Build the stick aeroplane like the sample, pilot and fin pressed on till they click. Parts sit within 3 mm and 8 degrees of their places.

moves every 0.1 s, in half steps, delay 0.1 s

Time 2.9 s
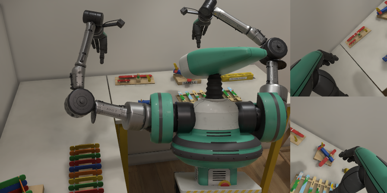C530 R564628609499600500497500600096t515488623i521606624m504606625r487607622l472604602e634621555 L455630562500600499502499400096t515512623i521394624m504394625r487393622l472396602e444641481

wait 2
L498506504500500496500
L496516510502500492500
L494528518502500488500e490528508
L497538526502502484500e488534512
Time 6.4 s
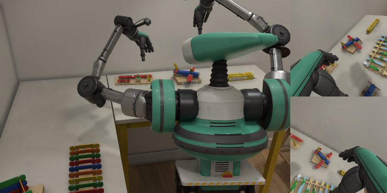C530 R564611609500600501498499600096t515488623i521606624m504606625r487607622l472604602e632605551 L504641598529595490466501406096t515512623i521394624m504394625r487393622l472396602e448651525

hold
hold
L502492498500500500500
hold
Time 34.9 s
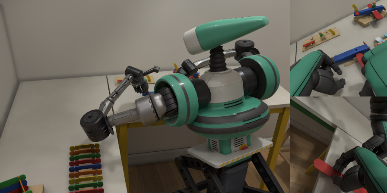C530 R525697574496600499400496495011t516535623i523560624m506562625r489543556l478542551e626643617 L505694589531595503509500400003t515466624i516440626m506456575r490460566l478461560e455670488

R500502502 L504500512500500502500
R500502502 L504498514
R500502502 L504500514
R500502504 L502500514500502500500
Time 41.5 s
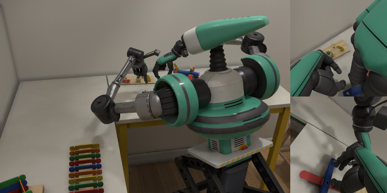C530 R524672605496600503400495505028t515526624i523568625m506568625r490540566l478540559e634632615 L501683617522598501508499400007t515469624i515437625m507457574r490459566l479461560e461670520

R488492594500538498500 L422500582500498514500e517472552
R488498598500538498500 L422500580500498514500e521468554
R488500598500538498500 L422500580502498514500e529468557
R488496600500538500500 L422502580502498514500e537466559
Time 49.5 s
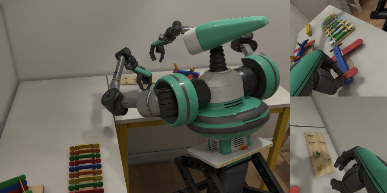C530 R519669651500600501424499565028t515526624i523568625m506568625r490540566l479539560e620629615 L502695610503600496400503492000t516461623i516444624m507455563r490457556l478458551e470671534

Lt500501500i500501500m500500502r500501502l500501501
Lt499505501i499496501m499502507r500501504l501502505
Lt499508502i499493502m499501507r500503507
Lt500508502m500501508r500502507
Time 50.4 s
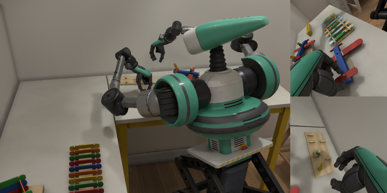C530 R519669651500600501424499565028t515526624i523568625m506568625r490540566l479539560e620629615 L502695610503600496400503492009t515470624i515437626m507457574r490460565l478460557e470671534

L500462500500496498500
L502432500500484498500t500499500l500501501
L498410500498470498500l501501501
L490406502498464498500
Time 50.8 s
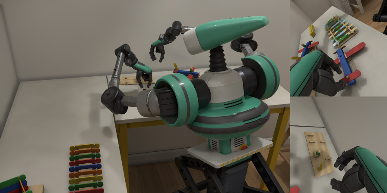C530 R518669651500600501424499565028t515526624i523568625m506568625r490540566l479539560e620629615 L502687610504600496401504487007t515469624i515438626m507457574r490460566l478460559e469668534

L482422502496462496500
L480450502496462496500
L482474502498462496500
L482490502498464498500
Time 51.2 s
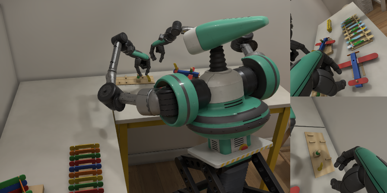C530 R519669651499600501424499565028t515526624i523568625m506568625r490540566l479539560e620629615 L499671610507600495408505461007t515469624i515438626m507457574r490460566l479461560e466663533

L480492502498464498500e483496472
L478494502498464498500
L476496502498462498500
L476500502496462496500
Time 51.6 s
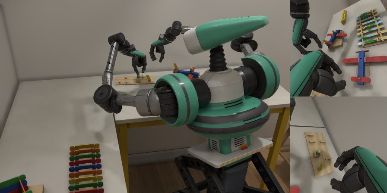C530 R519669651499600501424499565028t515526624i523568625m506568625r490540566l479539560e620629615 L495669611510599496422505438007t515469624i515438626m507457574r490460566l479461560e463663527

L474498503498464496500
L474498503498464498500
R494500500 L474498501498464498500
R466510503 L472500501498464498500
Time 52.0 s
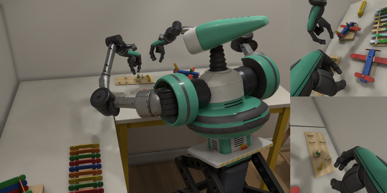C530 R518669651500600501424499565028t515526624i523568625m506568625r490540566l479539560e620629615 L490669611513599497441506419007t515469624i515438626m507457574r490460566l479461560e460664522

R436520505 L472500503498464498500
R416528506 L472500503496462498500
R414528506 L474500503496462498500
R420532506500498502500 L474498501498464498500
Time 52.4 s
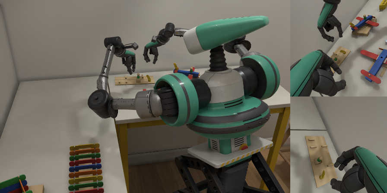C530 R507673652500600501424500565028t515526624i523568625m506568625r490540566l479539560e609631614 L484669612515599499465504406007t515469624i515438626m507457574r490460566l479461560e458664518

R430538505 L476498502498464498500
R450546505502500502500 L474498501498464498500
R472548503 L476500502498464498500
R490532502 L476500502498464498500
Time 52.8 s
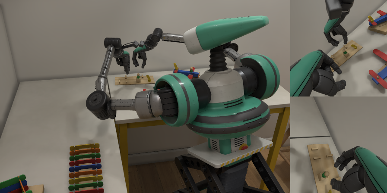C530 R493681654500600500423500564028t515526624i523568625m506568625r490540566l479539560e593636610 L478669613517599501491503400007t515469624i515438626m507457574r490460566l479461560e457663515

R498510500 L476498504498462498500e494490492
L474498503498462498500e494488494
L476498502498466498500
L484500500498478498500
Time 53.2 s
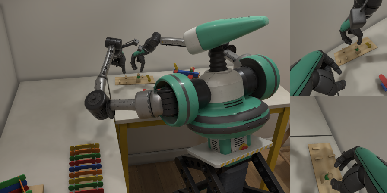C530 R492685654499600501423499564028t515526624i523568625m506568625r490540566l479539560e592638610 L473669614518598505519501402007t515469624i515438626m507457574r490460566l479461560e456661513

hold
hold
hold
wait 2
L502498500
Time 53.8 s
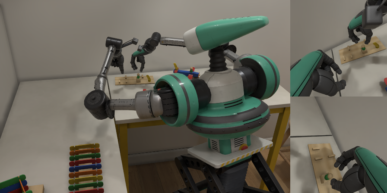C530 R492685654499600501423499564028t515526624i523568625m506568625r490540566l479539560e592638610 L471669614518598506528500404007t515469624i515438626m507457574r490460566l479461560e456661512

hold
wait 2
R500516500
R502534500498500500500
R502540498
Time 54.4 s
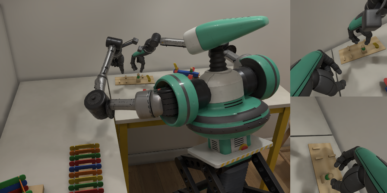C530 R492687654499600501423499564028t515526624i523568625m506568625r490540566l479539560e592638610 L471669614518598506528500404007t515469624i515438626m507457574r490460566l479461560e456661513

R500532500
R500524498
R500516498
R500508500
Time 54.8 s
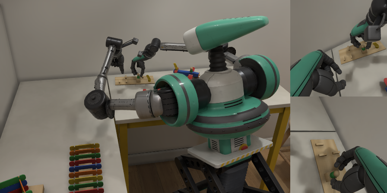C530 R492694654499600500423499564028t515526624i523568625m506568625r490540566l479539560e591642610 L471669614518598506528500404007t515469624i515438626m507457574r490460566l479461560e456661513

R500502500
hold
Rt500502500i500498500m500497500
Rt500504500i500496500m500495500
hold
